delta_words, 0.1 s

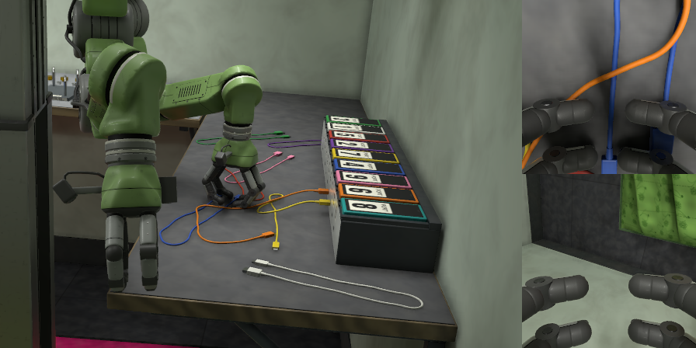R -117 393 715, 12 91 -39, -10 40 91, 26, tips 18 -21 130, 18 21 130, -18 21 130, -18 -21 131. L -21 523 1366, 0 100 0, -93 0 38, 20, tips 19 18 133, 18 -18 132, -18 -15 131, -18 14 129. Base. Camera 523, 3 31 95, 100 -8 0

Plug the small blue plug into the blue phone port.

R close 1t500500500i500500500m500500500r500500500 L left 1 tipaway 0 close 3t499499498i500501499r500502502 B500500500
